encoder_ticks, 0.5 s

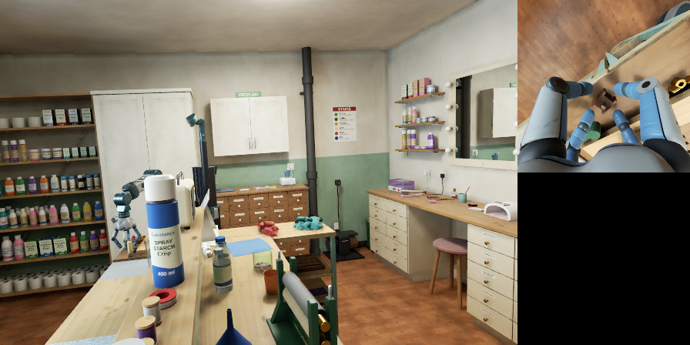R joints -43 18 49 66 0 65 -127, 631 322 35, 0 0 -100, -89 46 0, 56, tips 0 -38 157, 37 0 157, 0 37 156, -37 0 157. Torso joints 588. Base. Camera 1279 2006 564, -72 -69 -10, -69 72 -6
1562,2250,2601,2805,2045,2786,601,56,0,-38,157,37,0,157,0,37,156,-37,0,157,588,0,0,2048

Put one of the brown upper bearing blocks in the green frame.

1563,2249,2597,2802,2045,2792,602,49,0,-33,156,30,0,155,0,31,155,-31,0,156,588,0,0,2048
